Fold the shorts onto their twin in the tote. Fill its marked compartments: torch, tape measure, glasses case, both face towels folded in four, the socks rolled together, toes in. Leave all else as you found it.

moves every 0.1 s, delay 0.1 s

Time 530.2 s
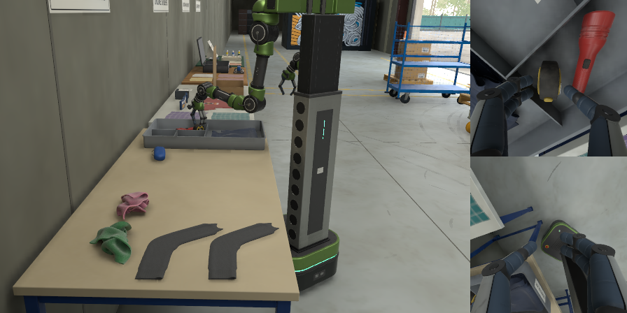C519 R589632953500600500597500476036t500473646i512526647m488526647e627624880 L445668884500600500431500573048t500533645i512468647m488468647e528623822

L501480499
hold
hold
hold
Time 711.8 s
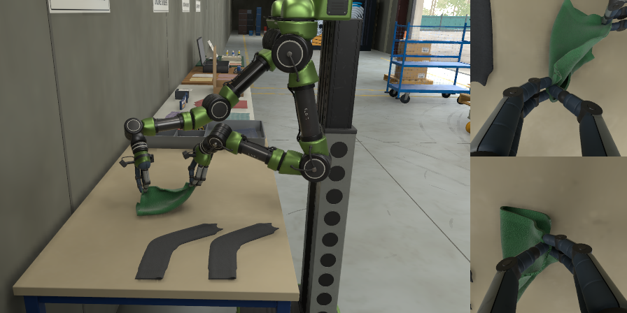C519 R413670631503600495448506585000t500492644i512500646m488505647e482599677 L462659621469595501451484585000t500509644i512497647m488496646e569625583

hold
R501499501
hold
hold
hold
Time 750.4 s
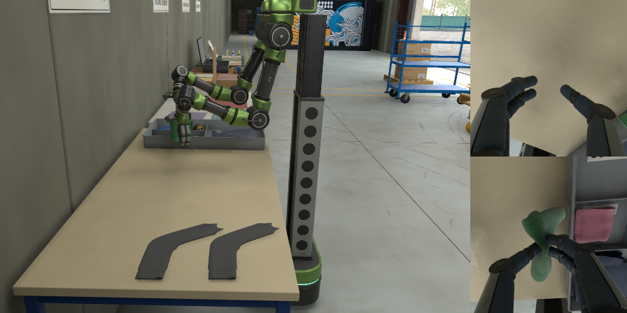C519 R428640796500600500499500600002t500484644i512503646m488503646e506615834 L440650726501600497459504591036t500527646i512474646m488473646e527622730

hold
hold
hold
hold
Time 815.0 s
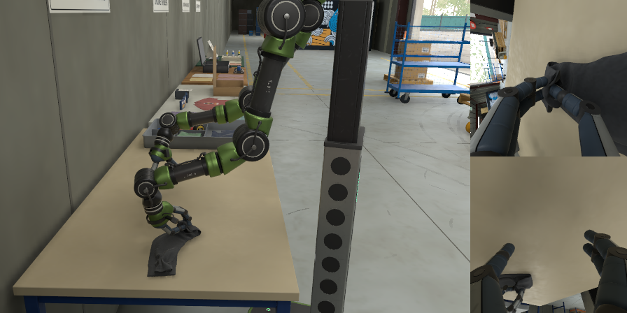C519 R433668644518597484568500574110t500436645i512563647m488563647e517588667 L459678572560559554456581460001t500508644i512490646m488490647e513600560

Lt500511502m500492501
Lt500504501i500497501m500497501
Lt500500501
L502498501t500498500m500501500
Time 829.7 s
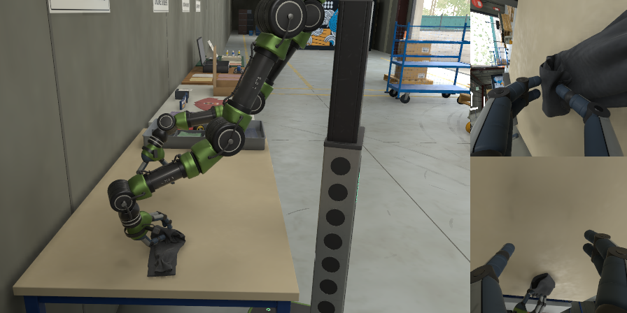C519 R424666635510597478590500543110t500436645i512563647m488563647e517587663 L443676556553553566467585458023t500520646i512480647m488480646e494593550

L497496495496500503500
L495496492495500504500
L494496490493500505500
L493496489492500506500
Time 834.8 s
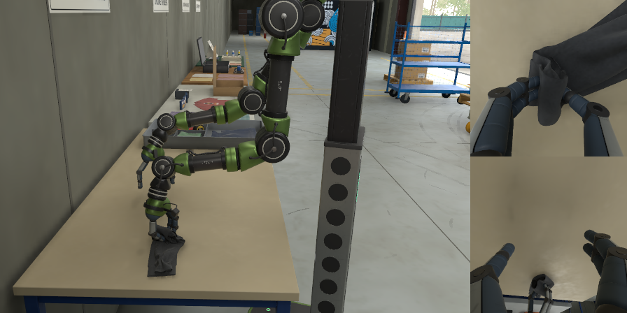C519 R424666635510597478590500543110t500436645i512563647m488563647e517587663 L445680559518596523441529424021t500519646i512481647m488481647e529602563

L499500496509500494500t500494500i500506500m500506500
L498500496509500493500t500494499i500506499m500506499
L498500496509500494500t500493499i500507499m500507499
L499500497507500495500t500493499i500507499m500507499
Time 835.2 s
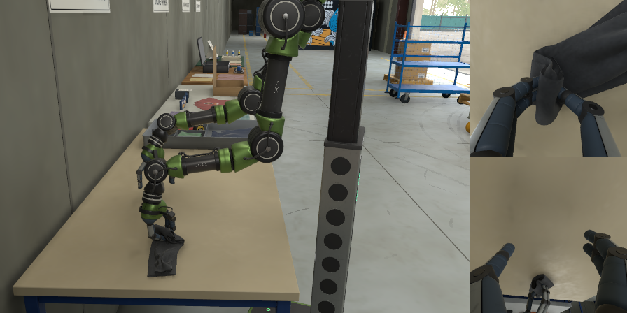C519 R424666635510597478590500543110t500436645i512563647m488563647e517587663 L444681558525592532444540428011t500514646i512486647m488486647e524601562

L500500498t500498499i500507499
Lt500499499i500508499m500507499
Li500503499m500508499
Li500502498m500508499
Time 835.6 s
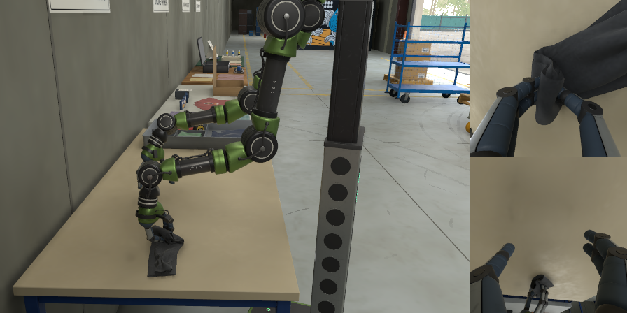C519 R424666635510597478590500543110t500436645i512563647m488563647e517587663 L443681557529588537446547430009t500514647i512488648m488488648e520601561

Lm500509498
Lm500509498
Lt500491496i500508497m500508496
Lt500480490i500516493m500516491
Lt500471484i500524489m500524487
Lt500470483i500524488m500526486
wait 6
L501498501501499499500
L502497502503498499500
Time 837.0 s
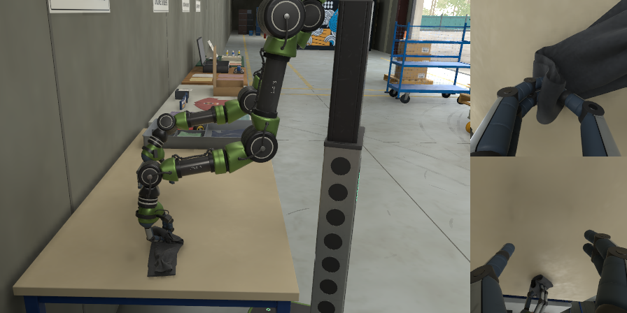C519 R424666635510597478590500543110t500436645i512563647m488563647e517587663 L443681557529588537446547430004t500513645i512491646m488492648e520601561

L502496503505497497500
L503495503507496496500
L503494504508495494500t500471483
L503494505510494494500
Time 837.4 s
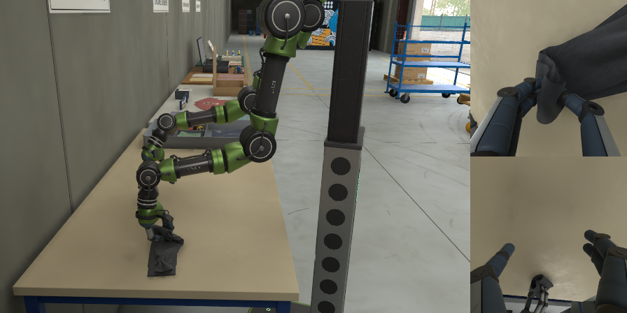C519 R424666635510597478590500543110t500436645i512563647m488563647e517587663 L444680558531585543450553431004t500513645i512491646m488492648e518601560

L503495506511493493500
L504497506512493493500
L505498507513493493500
L505498507513493494500
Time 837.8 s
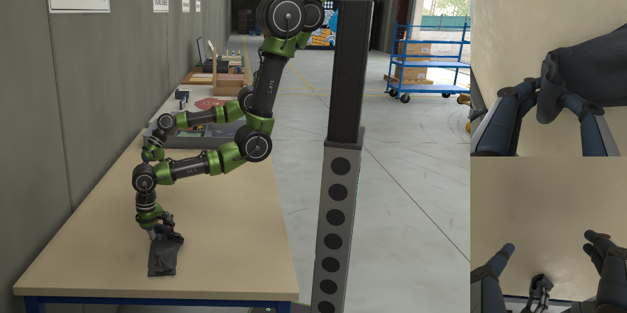C519 R424666635510597478590500543110t500436645i512563647m488563647e517587663 L445678560534576555460565435004t500512645i512491646m488492648e515600559

L505498507513493494500
L505498507513493494500
L504498506512494495500
L504499505510494496500
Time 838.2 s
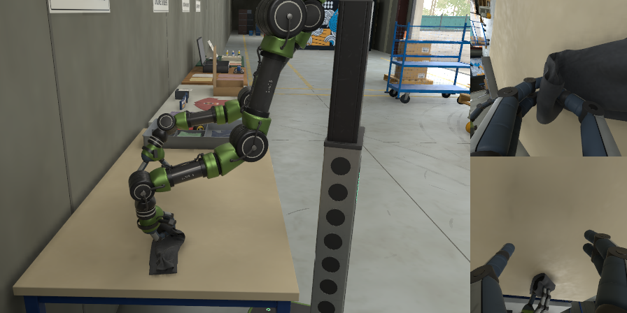C519 R424666635510597478590500543110t500436645i512563647m488563647e517587663 L446678563534564568471576443004t500512645i512490647m488492648e511599557

L504499504508496496500
L503499504505497497500
L503499503503498498500
L502500502
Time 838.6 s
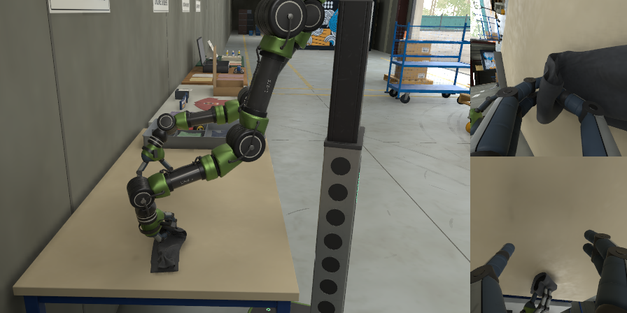C519 R424666635510597478590500543110t500436645i512563647m488563647e517587663 L447677564534557575477582448004t500512645i512490647m488492648e509598555

hold
hold
L501499500
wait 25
L501501501497500502500t500473484i500523488m500525486
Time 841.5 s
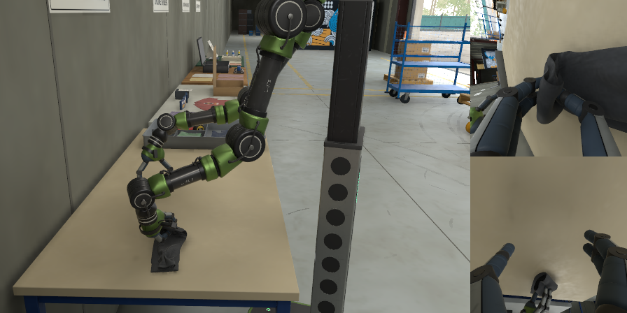C519 R424666635510597478590500543110t500436645i512563647m488563647e517587663 L447678564534556576478583449004t500512645i512490647m488492648e509598555

L501502500492500503500t500483491i500513493m500514491
L501501500487500505500t500503498i500495498m500495497
L501499499483500506500t500515501i500484500m500483499
L500498498480500508500t500517502i500483501m500482500
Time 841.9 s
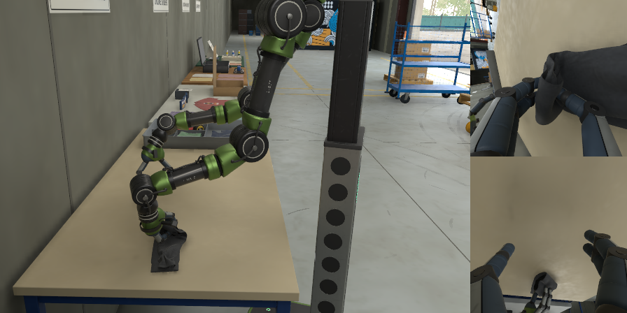C519 R424666635510597479590500543110t500436645i512563647m488563647e517587663 L447678564531564570475577441009t500514643i512487646m488488646e512599557

L499498496479500509500t500516502i500485501m500484500
L499497495478500509500t500506501i500494500m500494500
L498497494478500509500t500501500i500499500m500499500
L498497492478500508500t500498500
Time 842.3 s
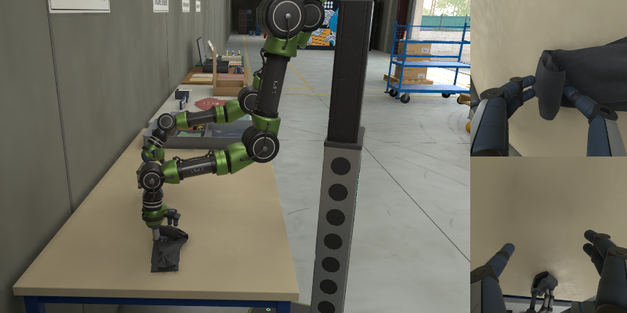C519 R424666635510597478590500543110t500436645i512563647m488563647e517587663 L446678562524581553467558425041t500530646i512472647m488472646e520601560

L497497491479500508500
L497496489480500508500i500501500
L496496488482500508500
L495496487483500507500
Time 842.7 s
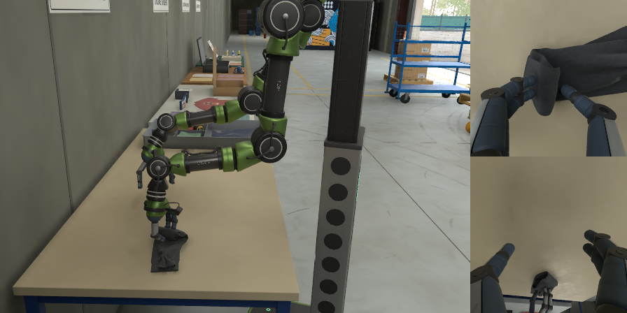C519 R424666635510597478590500543110t500436645i512563647m488563647e517587663 L445678558515593532463536414039t500528646i512473647m488473646e527601562

L496497486483500507500
L496497487484500506500
L496497489485500506500
L498498493490500504500
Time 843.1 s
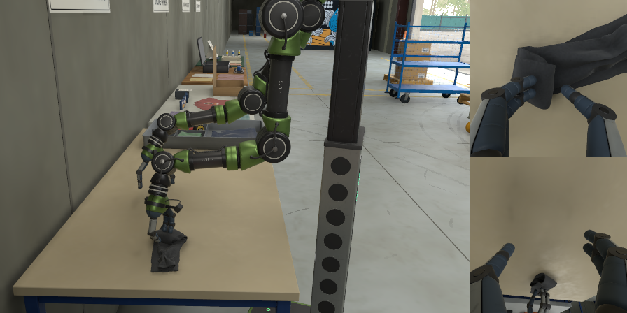C519 R424666635510597478590500543110t500436645i512563647m488563647e517587663 L442677553507599515460516410039t500528646i512473647m488473646e530602563

L500499496494500502500
L501499499
hold
hold
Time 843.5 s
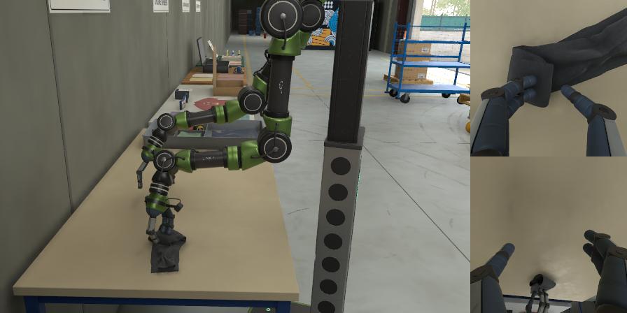C519 R424666635510597478590500543110t500436645i512563647m488563647e517587663 L442677552504600508460509409039t500528646i512473647m488473646e531602563

L501498500t500504500i500496500m500496500
L501496500
L501492501499500501500m500497500
L502490502
L503488504497500501500
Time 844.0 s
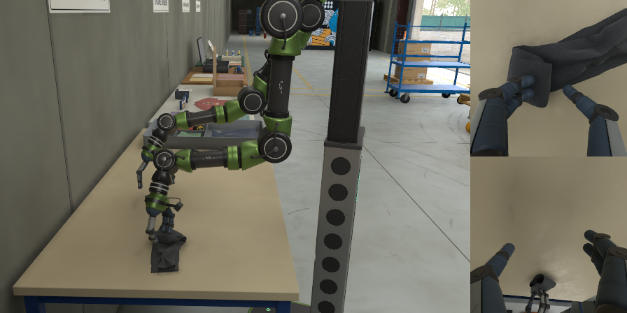C519 R424666635510597478590500543110t500436645i512563647m488563647e517587663 L442676552504600508460508409045t500532646i512469647m488469647e532602563

L504488507497500501500
L505490511496500502500
L507493513496500502500
L508496515496500502500
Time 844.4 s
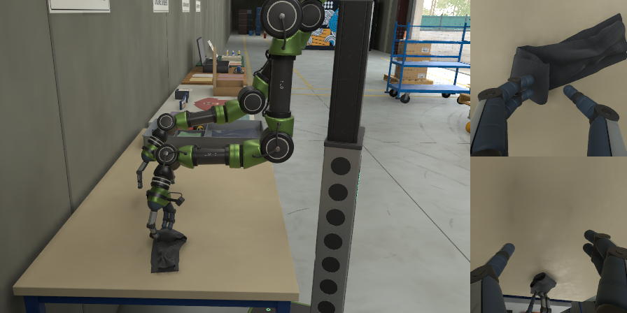C519 R424666635510597478590500543110t500436645i512563647m488563647e517587663 L442672553502600504460505409046t500532646i512469647m488469647e534602562

L509497516496500501500
L508498517497500501500
L508498516497500501500
L508500516496500501500
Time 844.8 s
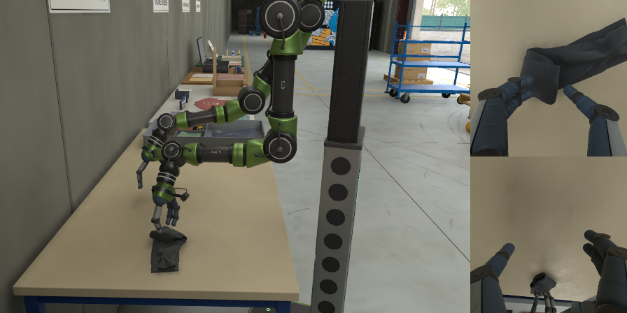C519 R424666635510597478590500543110t500436645i512563647m488563647e517587663 L445671558500600500460500408046t500532646i512469647m488469647e537601562

L508500516496500502500
L507501515496500502500
L506501513
L505502510498500501500
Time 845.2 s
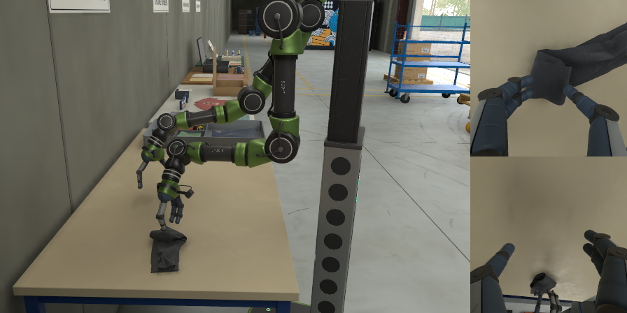C519 R424666635510597478590500543110t500436645i512563647m488563647e517587663 L448672563498600496460495409046t500532646i512469647m488469647e538601561

L504502507
hold
L502500502
hold
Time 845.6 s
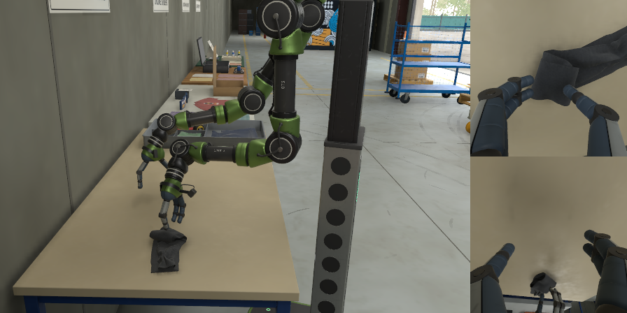C519 R424666635510597478590500543110t500436645i512563647m488563647e517587663 L449672566497600494460493409046t500532646i512469647m488469647e539601561

hold
L501499502499500500500
L502499504
L503499506498500501500
L504500508
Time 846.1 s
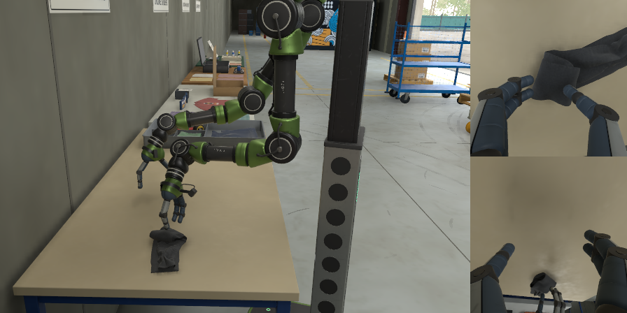C519 R424666635510597478590500543110t500436645i512563647m488563647e517587663 L449672566497600493460492409046t500532646i512469647m488469647e538601561

L505501510497500501500
L506503512497500501500
L506506512496500502500
L505509510496500502500
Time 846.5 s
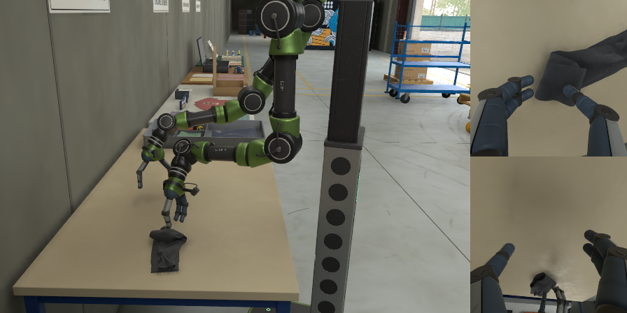C519 R424666635510597478590500543110t500436645i512563647m488563647e517587663 L450673569496599490460489409046t500532646i512469647m488469647e538601560

L503511506496500502500
L501512503
L500512498
L499511495
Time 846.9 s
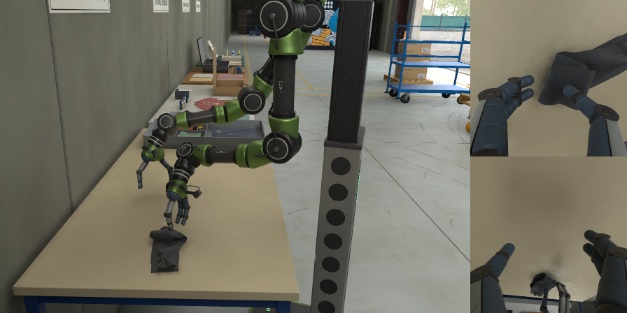C519 R424666635510597478590500543110t500436645i512563647m488563647e517587663 L451677571494599486460485409046t500532646i512469647m488469647e538601560

L498511492
L498511492
L498510493
L499509494
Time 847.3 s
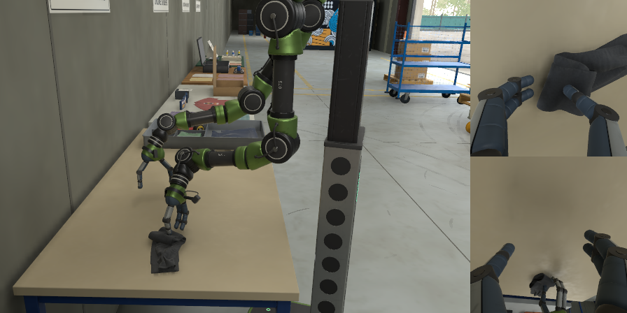C519 R424666635510597478590500543110t500436645i512563647m488563647e517587663 L450681569494599486460485409046t500532646i512469647m488469647e536601561

L499507496
L500506497
hold
hold
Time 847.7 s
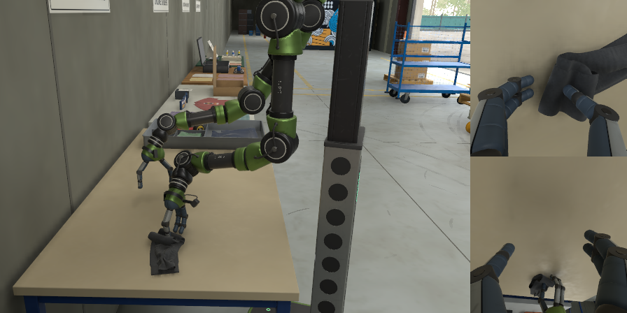C519 R424666635510597478590500543110t500436645i512563647m488563647e517587663 L449683568494599486460484410046t500532646i512469647m488469647e536601561

hold
L501501499499500500500t500496500i500505500m500504500
L500501498t500495500m500505500
L500501497498500500500t500495500i500506500m500505500
L500500497498500501500t500495500i500506500m500505500
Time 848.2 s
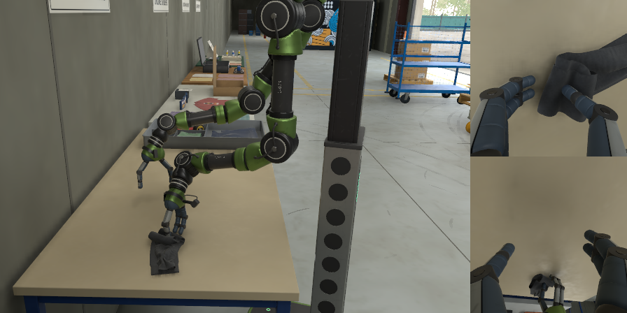C519 R424666635510597478590500543110t500436645i512563647m488563647e517587663 L449683567493599485460483410040t500529645i512472647m488472647e535602561

L500500496497500501500t500495500i500506500m500505500
L500501497497500501500t500495500i500506500m500505500
L500501497497500501500t500496500i500506500m500505500
L500501497497500501500t500496500i500506500m500505500
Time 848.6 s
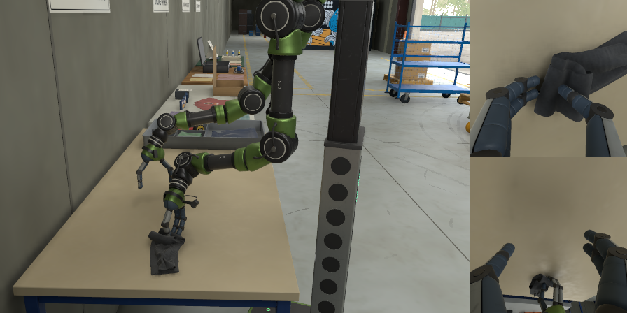C519 R424666635510597478590500543110t500436645i512563647m488563647e517587663 L449683566492598482461480410028t500523645i512479647m488478646e535602561

L500500497496500502500t500496500i500506500m500505500
L500501497495500502500t500496500i500506499m500505500
L500501497494500502500t500496501i500506500m500505500
L500501497494500502500t500496501i500505500m500505500
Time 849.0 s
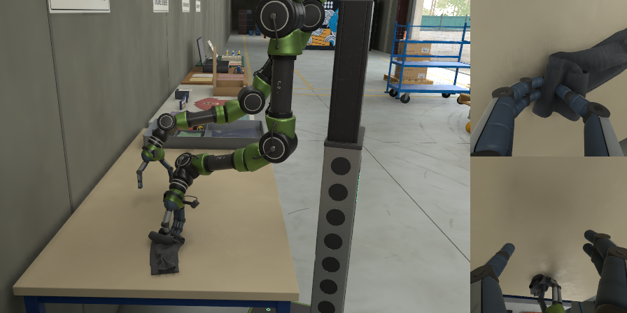C519 R424666635510597478590500543110t500436645i512563647m488563647e517587663 L448683565490597477461475411017t500519645i512486647m488483647e535602561

L500501497493500503500t500496500i500505500m500505500
L500501497492500503500t500495500i500506500m500505500
Lt500494500i500506500m500506500
L501501499496500501500i500506500m500506500
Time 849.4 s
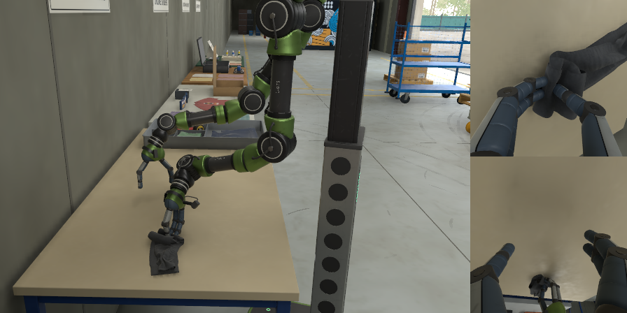C519 R424666635510597478590500543110t500436645i512563647m488563647e517587663 L448683564487595470462467413009t500515646i512491647m488487647e533602562

Lt500500499i500508499m500507499
Lm500508499
Lm500508499
Lm500507499
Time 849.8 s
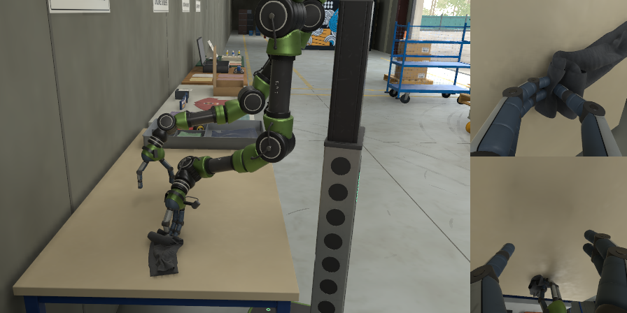C519 R424666635510597478590500543110t500436645i512563647m488563647e517587663 L448683564486593467462464415006t500517646i512495648m488492648e533602562

Lt500492497i500507497m500506497
Lt500480491i500515492m500513492
Lt500471485i500523487m500521488
Lt500469483i500525485m500522487
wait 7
L501498500502500500500
L500496499504499499500
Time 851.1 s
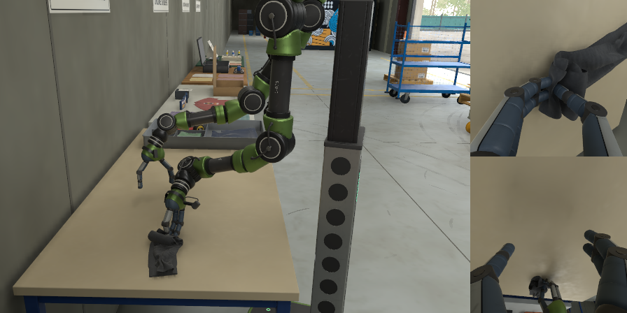C519 R424666635510597478590500543110t500436645i512563647m488563647e517587663 L448683564486593467462464415002t500516645i512497647m488496646e533602562

L500493498507498498500
L500492497510497497500
L500489496513496496500
L500488495515496495500
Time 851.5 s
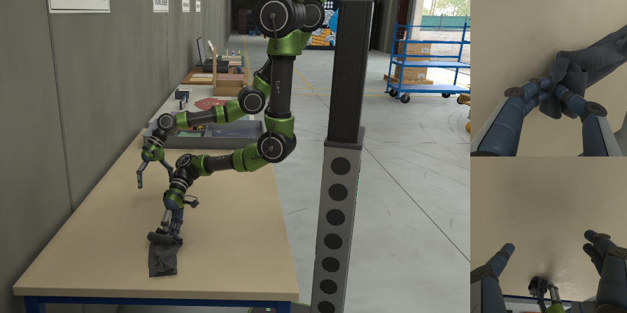C519 R424666635510597478590500543110t500436645i512563647m488563647e517587663 L448682563489596473463470412002t500515645i512497647m488496646e534602562

L500487494516495495500
L499487494517495495500
L499488493517494496500
L499489492517494496500
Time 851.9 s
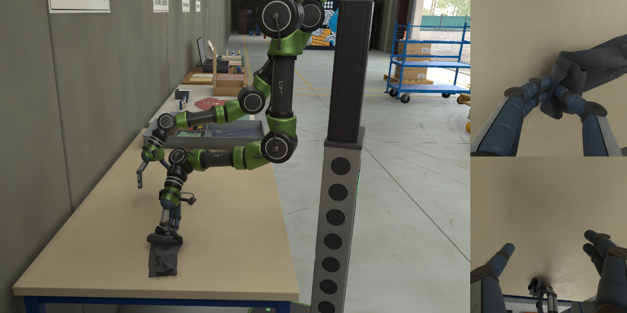C519 R424666635510597478590500543110t500436645i512563647m488563647e517587663 L447678562496599489467489406002t500515645i512497647m488496646e536602562

L500489491517494496500
L500490491517494496500
L499490490517493497500t500472485
L499491490517493497500
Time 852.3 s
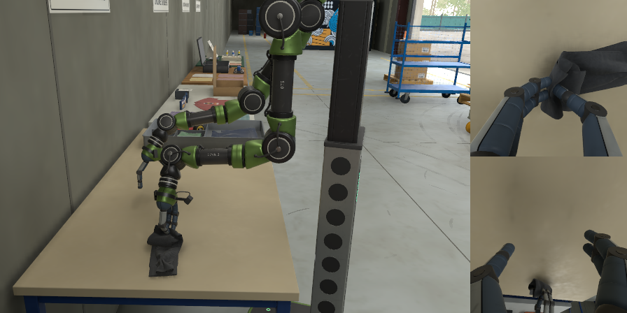C519 R424666635510597478590500543110t500436645i512563647m488563647e517587663 L447675560502600509473509404001t500515644i512497648m488496646e535602562

L500492490515494497500i500525485
L500494491513495497500
L501495493510496498500
L500496494508497498500
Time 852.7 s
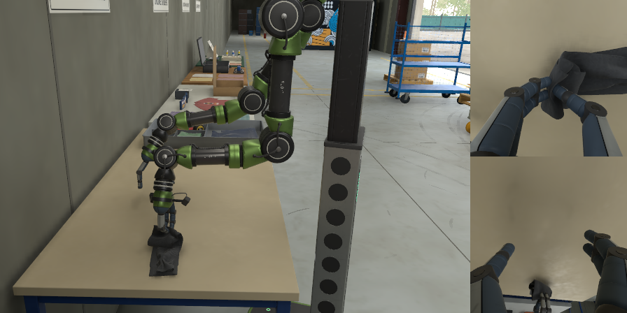C519 R424666635510597478590500543110t500436645i512563647m488563647e517587663 L446673557505596526481527406001t500514644i512496648m488496646e533602563

hold
hold
hold
hold
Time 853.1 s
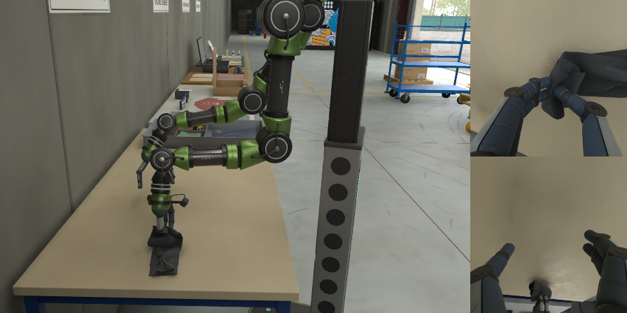C519 R424666635510597478590500543110t500436645i512563647m488563647e517587663 L446672555506594533484534407001t500514644i512496648m488496646e531602562

L502499499502499500500
L501498498505498500500
L501497496508497500500
L501496495511496500500
L501496493514495499500
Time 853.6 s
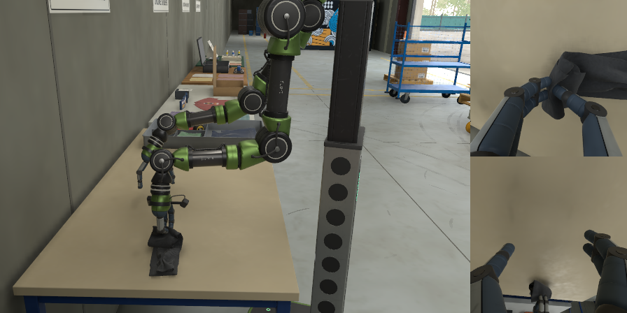C519 R424666635510597478590500543110t500436645i512563647m488563647e517587663 L446671555506593537486538409001t500514644i512496648m488496646e530602562

L501496491517495499500
L501496488519494499500
L501497487519494499500
L502498486519493499500
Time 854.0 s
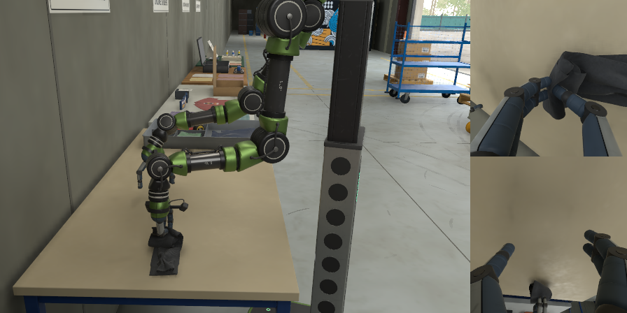C519 R424666635510597478590500543110t500436645i512563647m488563647e517587663 L446670553505584553491554416001t500514644i512496648m488496646e527601561

L502499485519493500500
L503500484519492501500
L503500484518492501500
L504501484516492501500
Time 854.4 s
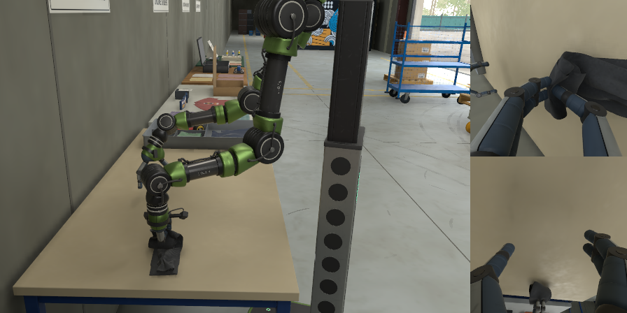C519 R424666635510597478590500543110t500436645i512563647m488563647e517587663 L446670548501571571499571429001t500513644i512496648m488496647e522601558

L504502484515493501500
L505503484512493501500
L505504484510494501500
L504506486506496501500
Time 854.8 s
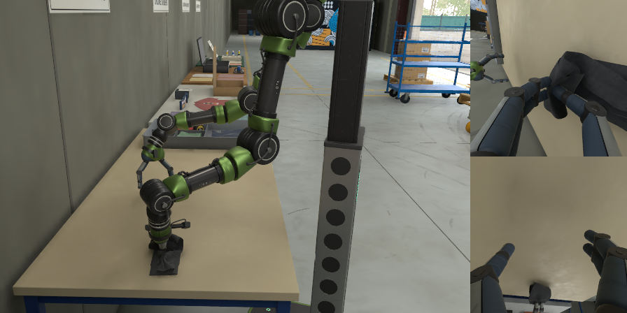C519 R424666635510597478590500543110t500436645i512563647m488563647e517587663 L446670543494557582504582443000t500513644i512496648m488496647e518600553

L504508487504497501500
L503508490502498500500
L503507491502498500500
L502506494
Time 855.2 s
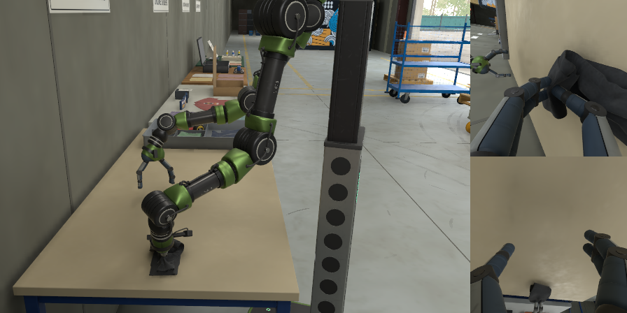C519 R424666635510597478590500543110t500436645i512563647m488563647e517587663 L447673538491551585506586449000t500513643i512496648m488496647e516599550

L502505495
hold
hold
hold
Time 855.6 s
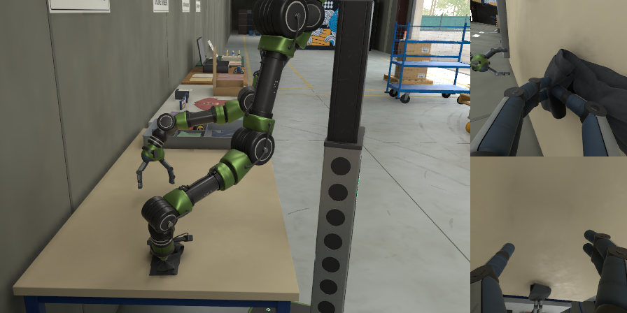C519 R424666635510597478590500543110t500436645i512563647m488563647e517587663 L447675536490550586506586450000t500513643i512496648m488496647e514599548

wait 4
L502501497498500500500
L503503493494500499500t500480490i500518489m500515491
L503502491489500498500t500496498i500498496m500497497
L503501491485500498500t500511502i500482499m500482500
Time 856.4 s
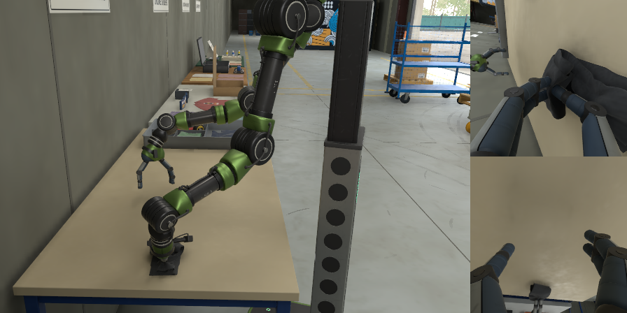C519 R424666635510597478590500543110t500436645i512563647m488563647e517587663 L447675535490552585507585448000t500513643i512496648m488495647e514599548

L503499492482500497500t500515502i500479499m500479500
L503499491480500497500t500516502i500480500m500480501
L503498490478500496500t500507501i500491500m500491501
L503498488477500496500m500498500
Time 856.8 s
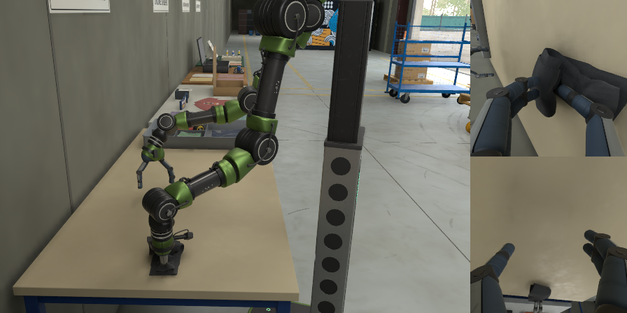C519 R424666635510597478590500543110t500436645i512563647m488563647e517587663 L448676532491567574508574433033t500526645i512476647m488476646e518600552

L503498487476500496500i500501500m500501500
L504498485476500496500t500499500
L504498485477500496500
L504498485478500496500
